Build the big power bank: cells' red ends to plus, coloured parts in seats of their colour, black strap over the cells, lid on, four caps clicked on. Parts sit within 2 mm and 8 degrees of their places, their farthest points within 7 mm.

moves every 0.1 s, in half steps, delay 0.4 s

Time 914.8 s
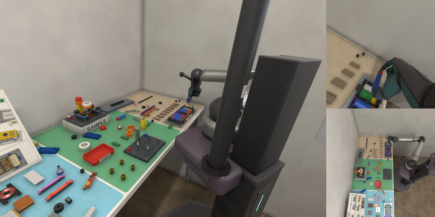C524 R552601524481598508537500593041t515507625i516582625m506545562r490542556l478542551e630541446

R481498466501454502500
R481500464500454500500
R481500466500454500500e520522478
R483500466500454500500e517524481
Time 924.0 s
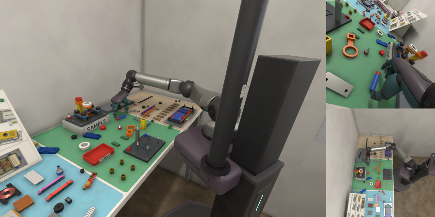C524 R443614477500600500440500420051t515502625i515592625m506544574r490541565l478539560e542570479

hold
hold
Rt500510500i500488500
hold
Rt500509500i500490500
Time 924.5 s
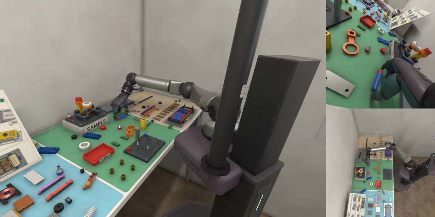C524 R443617477500600500440500420051t515502625i515592625m506544574r490541565l478539560e542571479

Rt500499500i501500500
Rt500503500i501495500m500500498r500500499l501501498
Rt500508500i501491500m500500497r500500497
R502490499t500509500i500490500m500500497l501501497e497506499
R504476499500504500500t501512499i501489499m500500497r500500497
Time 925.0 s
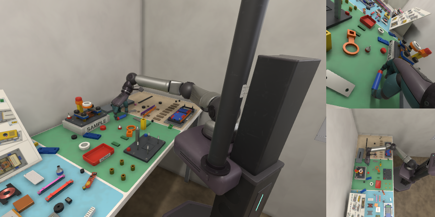C524 R443617477500600500440500420041t515508625i515584625m506544574r490541565l478539560e542571479

R515458501500512500500m500500497r500500497l500500498
R539444507500524500500m500500497l500500498
R564442513500534500500i500489499m500500497r499500497l500500498
R590454520500540500500m500500497l500501498e620484514
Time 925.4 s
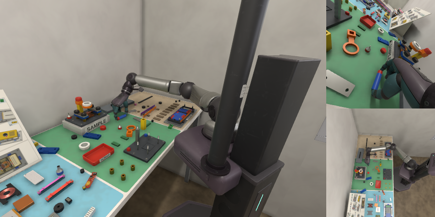C524 R443616477500600500440500420041t515507625i515583626m506544571r490541563l479540557e542572479

R606470523500544500500m500500497r500501497l500501498e631492508
R613482525500546500500e640498498
R613490525500546500500m500501498r500501498l500501498
R615496524500546500500
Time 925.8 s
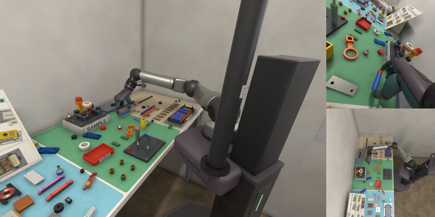C524 R450607478500600500429500430041t515508624i515583625m506544567r490541559l479540554e556567482

R616498526500544500500
R616498526498544501500m500500499r500501499l500500499
R616500526498544501500
R613500525500546500500
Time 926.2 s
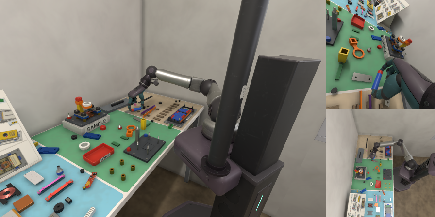C524 R470604483500600500412500453041t515508624i515583625m506544564r490542557l478541552e581566480

R613498525499546498500e610506441
R613498525499546498500e604510435
R613500525500544500500e600510430
R613498525502544499500e593498423
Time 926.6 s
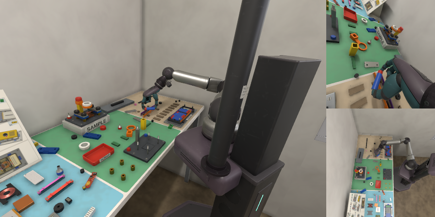C524 R490604488500600500402500479041t515508624i515583625m506545563r490542556l478542551e604563472

R615500524500544500500
R613502525499546498500
R609506524499544498500e569494420
R601510521499540498500
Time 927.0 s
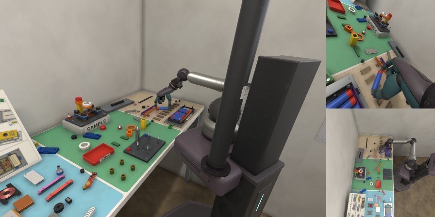C524 R510604493500600500400500507041t515508624i515583625m506545563r490543556l478542551e622564460

R581514517500534500500
R557518511502526499500
R532518505502516499500
hold
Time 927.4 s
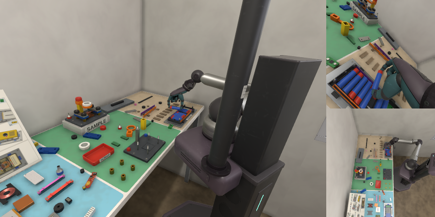C524 R530605497500600500406500534041t515508624i515583625m506545563r490543556l478542551e634563445

hold
hold
hold
hold
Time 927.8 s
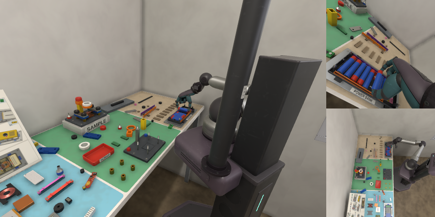C524 R540608499500600500412500547041t515508624i515583625m506545563r490543556l478542551e638563439

hold
R497500497
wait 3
R497508499
R498516501501500502500
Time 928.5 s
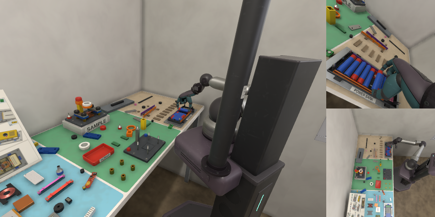C524 R540609499500600500412500547041t515508624i515583625m506545563r490543556l478542551e638563439

R498522501e498522501
R498518501
R499512498t499511500
hold
hold
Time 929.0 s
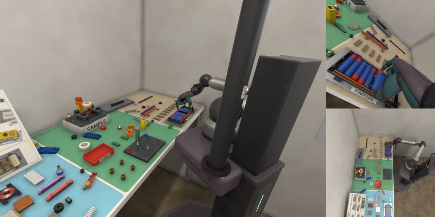C524 R540611499500600500412500547041t515508624i515583625m506545563r490543556l478542551e638564439

hold
R499502498t500506500i501495500
R499500498t500499500i500499500
R496486501t500498500i500502500
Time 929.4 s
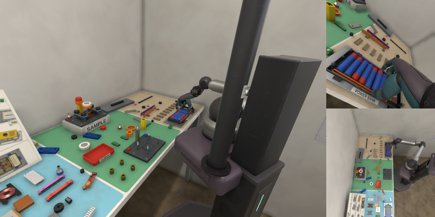C524 R539613500499600500412499548041t515508625i515583625m506545563r490543556l478542551e638566439

R489472504499500498500t500496500i500504500
R469472515t500493500i500509500m500499503r500499502l500499501
R451482524t500494500i500507500m500500506r500497503l501497503e467486550
R443494529t500498500m500500506r500498506l501498505e459496557
R446502528m500500506r500499504
R464510517t501502500m500499505r500500503
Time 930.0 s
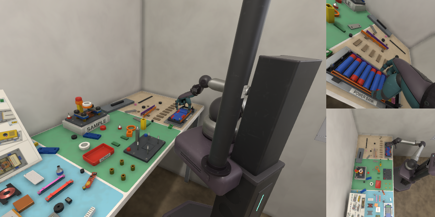C524 R538609501500600500412500548049t514503625i515589625m506544563r490542556l478541551e637563442

R484518508m500499504r500500502l500501503
R496520501r500500502
R499522498r500500502l500500502
Rr500500502l500500501
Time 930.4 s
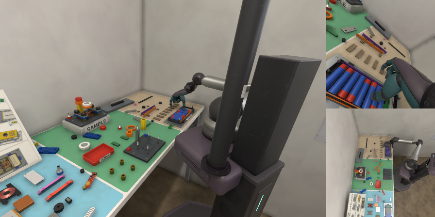C524 R529610506500600500412500547052t515501625i515592625m506544572r490540562l478539556e630562451

R501514497r500500502
Rt501504500l501500501
Rl501499501
Rt501505501
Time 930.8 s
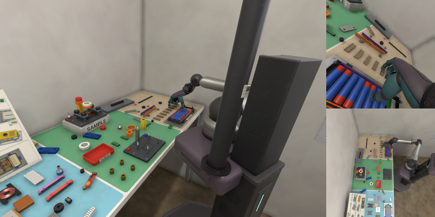C524 R528611506501600500412501548054t514499624i515592625m506543574r490540564l478540558e629562452

R501510497t501510501i501494500
R501498497t500515500i500488500
R496484501501502504500i500488500
R472472510501506504500t501514500i500488500m500500501e486488516
R443466519501510504500t500512500i500488500e461478540
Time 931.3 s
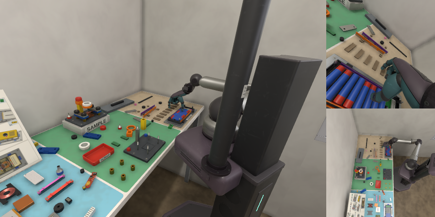C524 R528612506502600499412502548053t514499624i515591625m506543574r490540566l479539560e629562452

R412470528503514501500t500510500i500488500e437472561
R391480535503516501500t500509500i500493500e416470573
R380490539502516499500t500509500i500495500e402474576
R378496540500516500500t501500500i500496499m500501500e393480573
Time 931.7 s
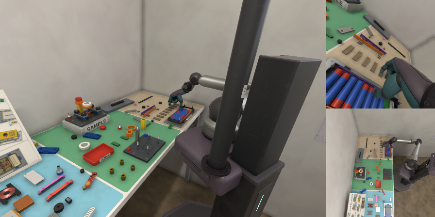C524 R524608508500600499413501550028t515516624i515574625m506543574r490540566l479539560e627560455

R378496540501516502500t501504499i501491498m500501498r500501498l500500498e384486568
R378496540503518501500t500499500i500499500m500501500r500500501l500501500e383488559
R378498540503518501500t500504500i500498500m500500499r499500500l500501500e378488551
R378500540502518499500t499502501i499503501m500500501r500500501l500500501e375494543
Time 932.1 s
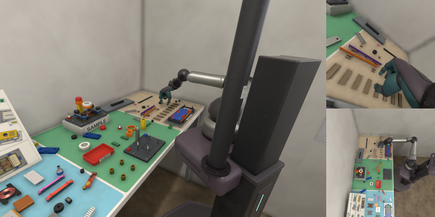C524 R504606515501600499419501558014t515526624i515566625m506543574r490540566l479539560e610555468

R379502542502518499500t500501500i500499500
R381504541502516499500t500505499i500495499m500500499r500500499l500500499
R390510538503516501500t500501500i500501500m500500501r500500501l500499500
R405516530503514501500m500500501r500500501e389512511
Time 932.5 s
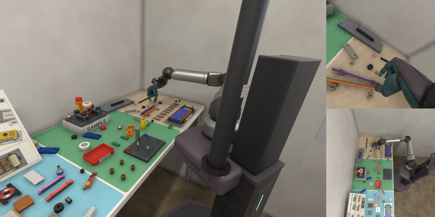C524 R482606522500600499425501567011t515528624i515563625m506544573r490540566l479540559e589553478

R432522523503512501500r500500501l500500501e423522505
R458524513e446518503
R481518507501504502500e473510501
Re490508502
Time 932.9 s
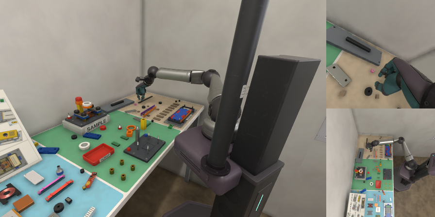C524 R462608529501600500432501573009t515529624i515563625m506544574r490540566l479539559e567553482

hold
hold
hold
hold
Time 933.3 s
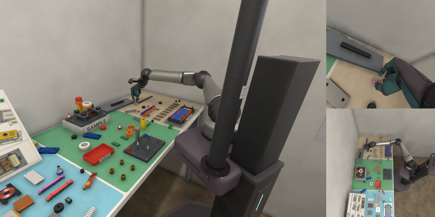C524 R456611531500600500435500576011t515529624i515564625m506544575r490540566l478539560e560555482

hold
R504498499
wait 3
R502514499
R503528501
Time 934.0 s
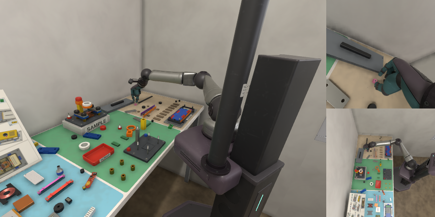C524 R456611531500600500435500576011t515529624i515564625m506544575r490540566l478539560e561556482

R502534499499500498500
R502530499
R501518497
hold
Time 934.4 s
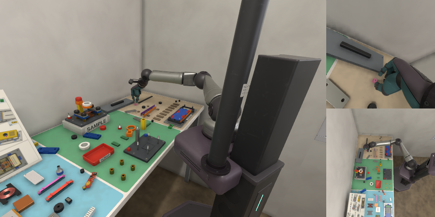C524 R457613531500600500435500576011t515529624i515564625m506544575r490540566l478539560e561557482

hold
hold
Rt500505500i500496500
hold
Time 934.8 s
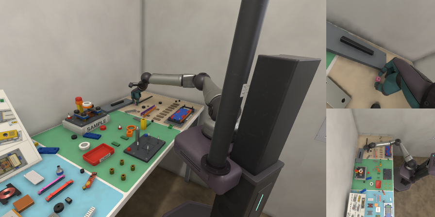C524 R457617531501600500435501576011t515529624i515564625m506544575r490540566l478539560e560558482

Rt500505500i500496500
Rt500504500i500496500
Rt500504500i501496500
Rt500502500i500497500
Rt500503499i500497499m500500499r500500499l501500499
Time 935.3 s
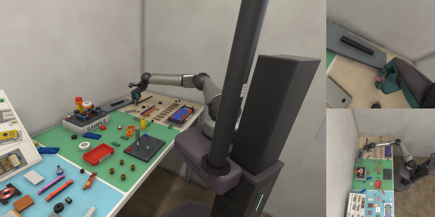C524 R457617531501600500435501576004t515533624i515561625m506544575r490540566l478539560e560558482

Rt501508497i501493497m500500497r500500497l501500497
hold
Rt500509497i501492497m500500497r500500497l501500497
R502496499m500500497r500500497
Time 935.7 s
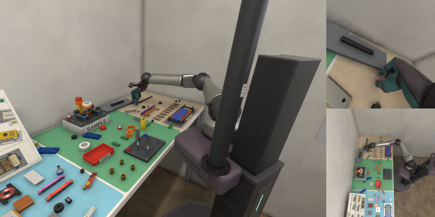C524 R457617531501600500435501576002t515535625i516559626m506544574r490540566l479539560e560558482

R504482499m500500497r500500497l500500498
R510466498500498500500t501508498m500500497r500500497l500500498e510488498
R536450493501494502500e536482500
R567444491500490500500m500500497r500501497l500501498e571478496
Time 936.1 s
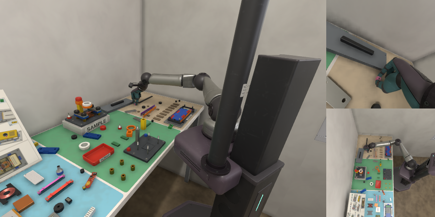C524 R457617531501600500435501576000t515536624i516559625m507544571r490540562l479539556e560558482

R599452485500490500500e599480492
R617466483500488500500i501492498m500500497l500501498e618492485
R629484481500486500500m500500497r499501498e628502477
R633492479500486500500e625508469
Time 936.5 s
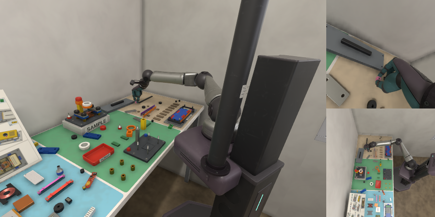C524 R462610531500600500433500574000t515536624i516559625m507544567r491540559l479540554e566555482

R633498479498486501500
R633500479498486501500t502508498m500501499r500502499l500501499
R633500479498486501500e614514446
R633498479500486500500e610518439
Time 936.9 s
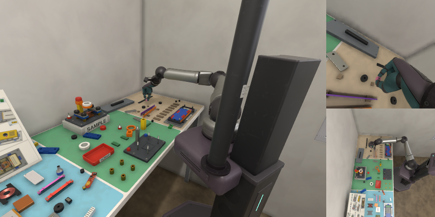C524 R484606528500600501427500568000t515536624i516559625m507544564r490541557l479541552e588554478

R633498479500488500500e600524436
R633498479499488498500e597524428
R631500480499486498500e587528428
R631500480499486498500e581528424
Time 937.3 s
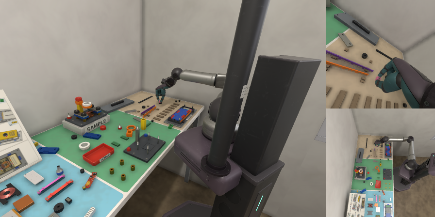C524 R507606524500600500422500562001t516536624i516559625m507545563r490543556l478542551e609556469

R631500480498486501500e574532422
R629504479498486501500e567534420
R617510481500488500500e554534427
R598516483500490500500e540528441
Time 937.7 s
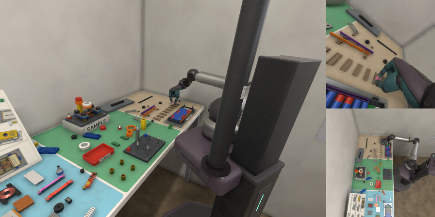C524 R531606521500600501417500556001t516536624i516559625m507545563r490543556l478542551e626561455

R564526488e525526459
R531530493499496498500e510524481
R509522497e502512495
hold
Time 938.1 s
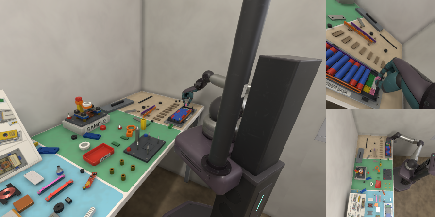C524 R552608518500600500413499549001t516536624i516559625m507545563r490543556l478542551e636567442

hold
hold
hold
hold
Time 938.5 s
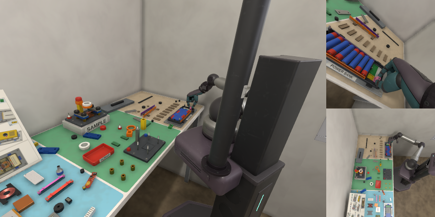C524 R556612517500600500412500548001t516536624i516559625m507545563r490543556l478542551e638570440

R497500499
R495500498
hold
hold
R499498498
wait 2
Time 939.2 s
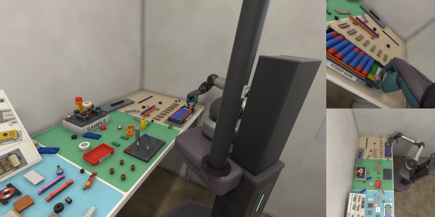C524 R556612517500600500412500548001t516536624i516559625m507545563r490543556l478542551e638569440

R501500497503500503500
R503502497506498504500
R503504497
R501506497
R499506498
R499506498
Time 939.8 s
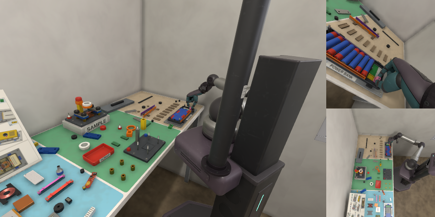C524 R556612518499600502412498547001t516536624i516559625m507545563r490543556l478542551e638570439

R499504498
hold
hold
hold
